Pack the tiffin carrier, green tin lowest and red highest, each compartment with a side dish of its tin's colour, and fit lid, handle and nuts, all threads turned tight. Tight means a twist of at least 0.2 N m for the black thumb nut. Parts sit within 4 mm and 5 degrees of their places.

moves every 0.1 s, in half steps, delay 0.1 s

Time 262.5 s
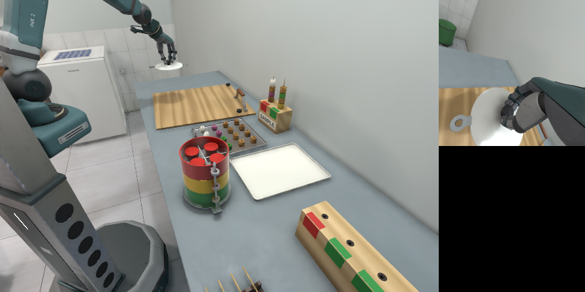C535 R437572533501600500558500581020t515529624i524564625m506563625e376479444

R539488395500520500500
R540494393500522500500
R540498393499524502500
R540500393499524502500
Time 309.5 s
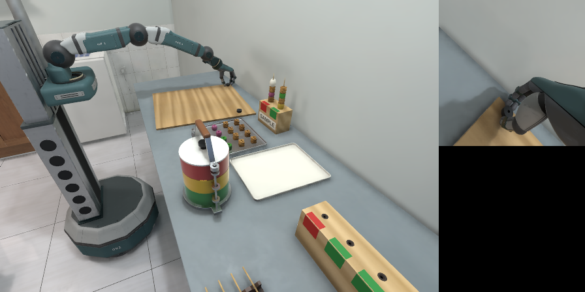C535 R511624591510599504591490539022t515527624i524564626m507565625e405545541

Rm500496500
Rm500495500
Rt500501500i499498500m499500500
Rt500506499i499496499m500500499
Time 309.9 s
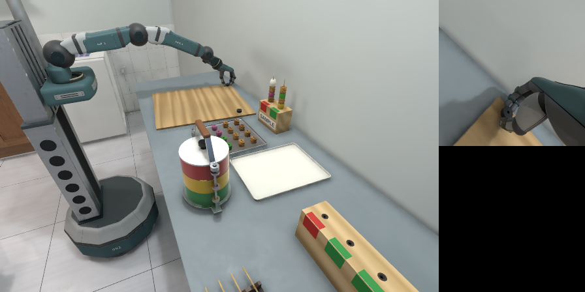C535 R511624591510599504591489539022t515525624i524563626m507560625e405545541

hold
Rm500499499
Rt501505499m500498499
Rt501506499i499497499m500497499
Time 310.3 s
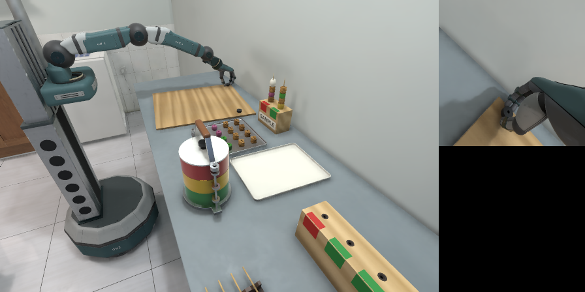C535 R511624591510599504591490539019t515527624i524562625m507561625e405545541

Rt501507499
hold
R499500497i500496499
R492496486
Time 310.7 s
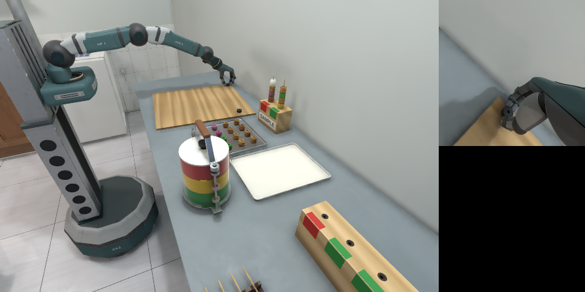C535 R511624591510599504591490539019t515527624i523562625m507561625e405545541

R483490470500502500500
R469480446500506500500
R458474424500508500500
R450470411500510500500
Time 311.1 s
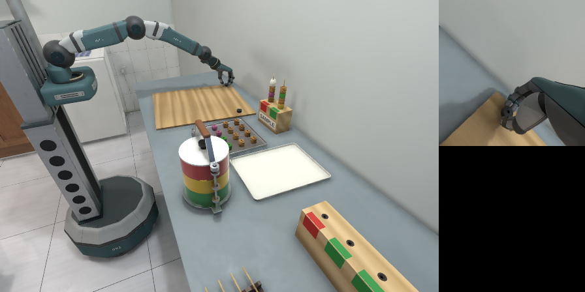C535 R508623585510599504592489537018t515527624i524561625m507561625e403535539

R447470407499510502500t501508498m499497499
R448468406499512502500t501509498i499495499m499496499
R450468406499512502500
R450470406499512502500t501510498i499494499m500496499
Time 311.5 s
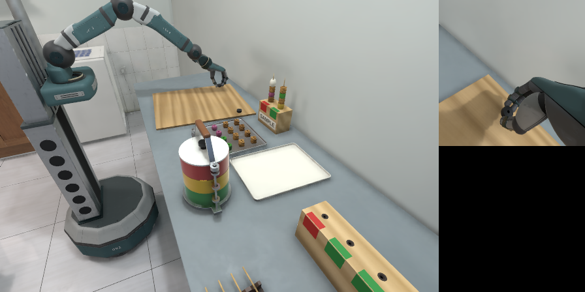C535 R497616566511599504595489530018t515528624i524562625m506560625e398515530

R451470404499512502500i499493498m500496499
R449470404499514502500
R449468404499514502500
R449468404499514502500
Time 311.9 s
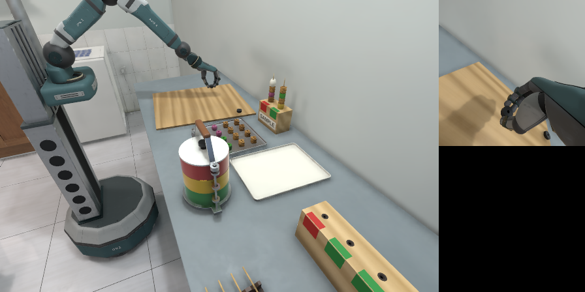C535 R486610547511599503597489521017t515528624i524561626m506560625e390501522

R451470404499514502500
R451470404499516502500
R451468404499516502500
R451470404499518502500
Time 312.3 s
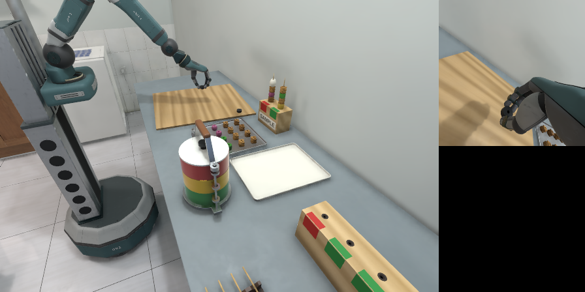C535 R475603528511599502599489511017t515527624i524561625m506560625e381491514

R449470404499518502500
R449470402500520500500
R451468403500520500500
R451468403499520502500
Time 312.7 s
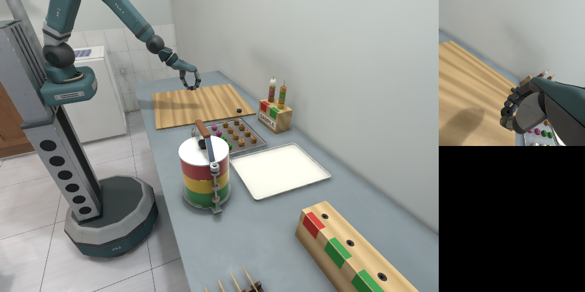C535 R464597509511599500599489498017t515527624i524561625m506560625e370483507

R449470402499520502500
R449470402499522502500
R447468401499522502500
R449468402499522502500
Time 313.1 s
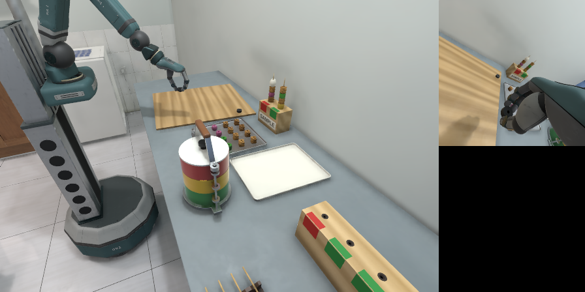C535 R454591490511599499598489483017t515527624i524561625m506560625e359478502

R449468402498524499500
R447470401500524500500
R447468401499526502500
R447468401499526502500
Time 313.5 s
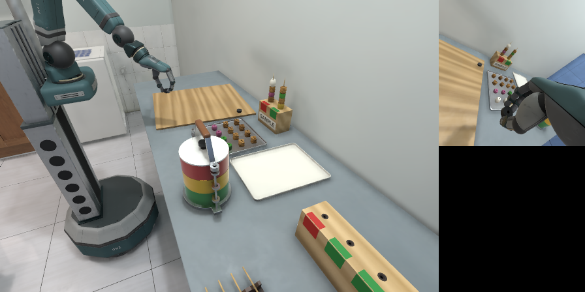C535 R443584471510599497594489466017t515527624i524561625m506560625e348475500

R447468401499526502500
R447468401497526501500
R448468399498526499500
R446468399498526499500
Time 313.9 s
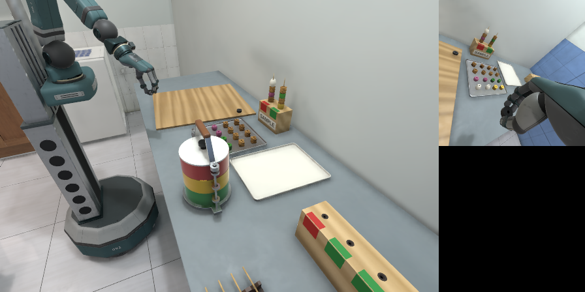C535 R433578454509599496587490452017t515527624i524561625m506560625e341473500

R446468400499526502500
R446468400499524502500
R449470404499524502500
R453474414500520500500
